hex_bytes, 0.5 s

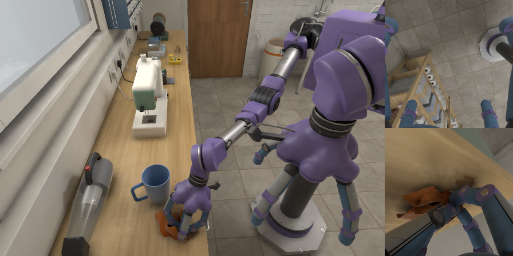R -41 730 363, -28 89 -36, -7 -39 -92, 0, tips 0 13 171, 15 0 172, 1 31 175, -17 0 168. L 216 408 278, 0 100 0, -52 0 85, 195, tips 0 110 179, 110 0 179, 0 -110 179, -110 0 179. Camera 748, -1 64 77, 100 1 0

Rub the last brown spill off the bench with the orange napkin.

9346186FC800800800FFF800800800800800800800800800800800800801801800800800800000800800800800800800800800800800800800
